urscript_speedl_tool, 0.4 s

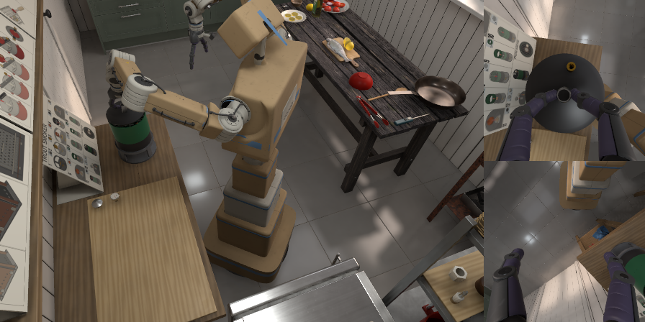R -183 912 1381, 0 100 0, -39 0 -92, 126, tips 0 -74 146, 0 74 147. L -483 962 1101, -19 93 32, 86 0 51, 16, tips 0 16 145, 0 -17 146. Base. Camera 2148, 1 77 64, 100 -2 0

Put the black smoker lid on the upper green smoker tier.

speedl(in_tool([0.000, 0.000, 0.000, 0.00, 0.00, 0.00]), a=5) # right
rq_move(0) # right
set_thumb([0.000, 0.000, 0.000]) # right
set_index([0.000, 0.000, 0.000]) # right
speedl(in_tool([-0.015, -0.002, 0.046, 0.00, 0.00, 0.00]), a=5) # left
rq_move(252) # left
set_thumb([0.000, 0.000, 0.000]) # left
set_index([0.000, 0.000, 0.000]) # left
set_base([0.000, 0.000, 0.000])
